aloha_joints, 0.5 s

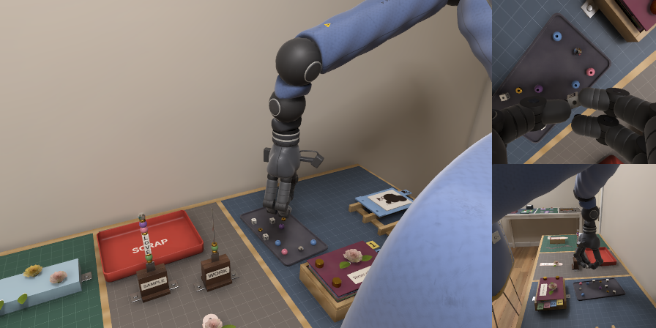R joints 123 30 -114 130 -67 17 60, 563 -87 118, 0 0 -100, -62 79 0, 3, tips 0 -15 158, 15 13 160, -15 8 159. Torso joints 598. Camera -28 330 609, 78 -42 -46, -48 -88 -1
[2.143, 0.522, -1.991, 2.277, -1.171, 0.300, 1.042, 0.02, 0.000, -0.015, 0.158, 0.015, 0.013, 0.160, -0.015, 0.008, 0.159, 0.598]

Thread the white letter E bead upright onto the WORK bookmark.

[2.224, 0.358, -1.876, 2.196, -1.163, 0.463, 0.896, 0.00, 0.000, -0.011, 0.157, 0.015, 0.009, 0.158, -0.015, 0.008, 0.159, 0.598]
